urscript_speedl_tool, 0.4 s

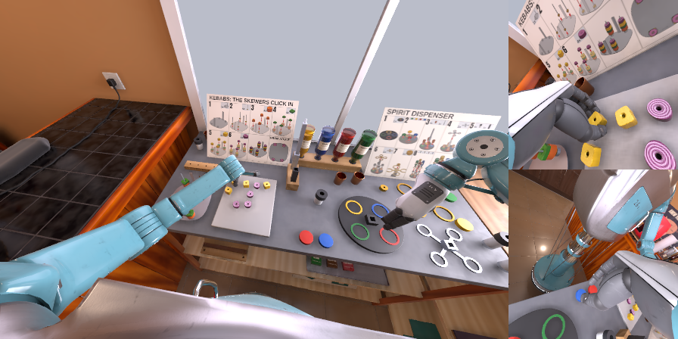R 356 419 185, 0 100 0, -89 0 -46, 10, tips 15 29 124, 16 65 125, 6 44 74. L -88 594 457, 0 100 0, 29 0 -96, 23, tips 15 -26 125, 21 -64 126, 4 -64 125. Base. Head 9 49. Camera 621, 0 75 66, 100 0 0

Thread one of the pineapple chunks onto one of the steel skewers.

speedl(in_tool([0.000, 0.000, 0.000, 0.00, 0.00, 0.00]), a=5) # right
rq_move(227) # right
set_thumb([0.000, 0.000, 0.000]) # right
set_index([0.000, 0.000, 0.000]) # right
set_middle([0.000, 0.000, 0.000]) # right
speedl(in_tool([-0.004, -0.001, -0.053, 0.00, 0.00, 0.00]), a=5) # left
rq_move(202) # left
set_thumb([0.000, 0.009, 0.000]) # left
set_index([0.000, -0.006, 0.001]) # left
set_middle([0.000, 0.017, 0.000]) # left
set_base([0.000, 0.000, 0.000])
set_head([0.00, 0.00])
